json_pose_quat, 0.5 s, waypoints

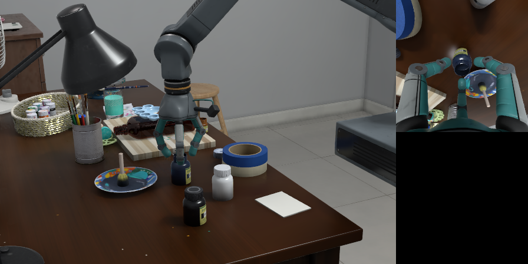R 349 504 73, 0 0 -100, -17 98 0, 51, tips 0 -32 147, 30 17 146, -29 17 146. Camera -804 921 544, 88 -35 -32, -38 -92 -3
{"arm": {"position": [0.349, 0.504, 0.073], "rotation": [0.002, -0.087, 0.996, 0.001], "gripper": 0.051, "thumb": [0.000, -0.032, 0.147], "index": [0.030, 0.017, 0.146], "middle": [-0.029, 0.017, 0.146]}}

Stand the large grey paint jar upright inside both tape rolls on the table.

{"arm": {"position": [0.349, 0.504, 0.068], "gripper": 0.037, "thumb": [0.000, -0.025, 0.144], "index": [0.021, 0.012, 0.144], "middle": [-0.020, 0.012, 0.144]}}
